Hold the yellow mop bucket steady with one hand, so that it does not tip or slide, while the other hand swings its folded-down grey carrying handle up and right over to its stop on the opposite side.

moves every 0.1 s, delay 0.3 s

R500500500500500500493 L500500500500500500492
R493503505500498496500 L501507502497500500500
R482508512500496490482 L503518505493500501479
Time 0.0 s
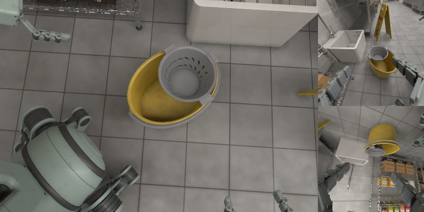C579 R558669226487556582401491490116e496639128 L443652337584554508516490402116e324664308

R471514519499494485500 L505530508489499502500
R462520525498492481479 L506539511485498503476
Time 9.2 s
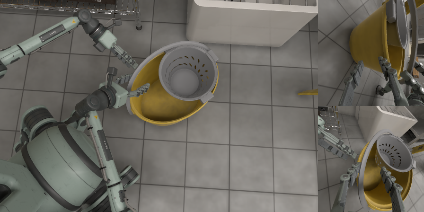C579 R482724316551570550581481444061e478680205 L473750342563564455549423459047e380677313

L506521494
L507514494
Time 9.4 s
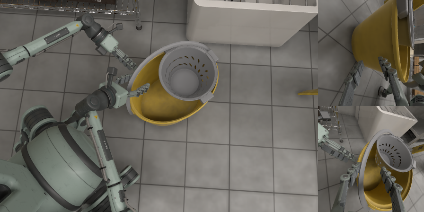C579 R482724316551570550581481444061e478680205 L474757341563563455549423459047e387676313

L506507496
L507499496
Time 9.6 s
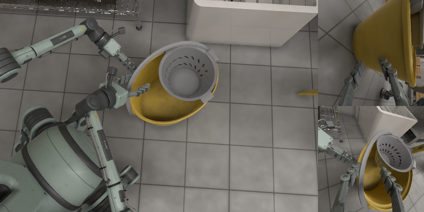C579 R482724316551570550581481444061e478680205 L475762339563563455549423459047e392674314

L506493495
L505492495
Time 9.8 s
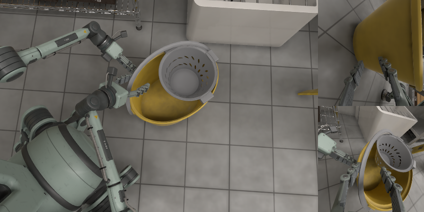C579 R482724316551570550581481444061e478680205 L477763338563564455549423459047e395673314

L504493497
hold
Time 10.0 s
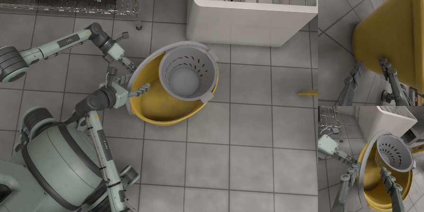C579 R482724316551570550581480444061e478680205 L478763338563564455549423459047e393675313

L501499499
hold
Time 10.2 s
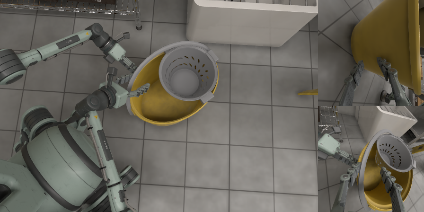C579 R482724316551570550581480444061e478680205 L479761337562564455549424458046e392676312

hold
R499503501498498499506
